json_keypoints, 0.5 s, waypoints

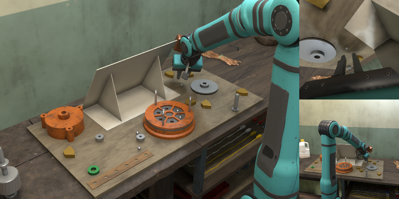R 652 -214 65, 45 -23 -87, 59 80 10, 20. Camera -311 791 841, 64 -55 -54, -65 -76 0
{"arm": {"points": [598.0, -186.4, 168.9, 639.8, -229.6, 63.1, 663.7, -197.5, 67.1]}}

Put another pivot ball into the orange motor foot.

{"arm": {"points": [600.0, -188.1, 132.2, 643.3, -231.5, 27.1, 667.0, -199.3, 31.2]}}
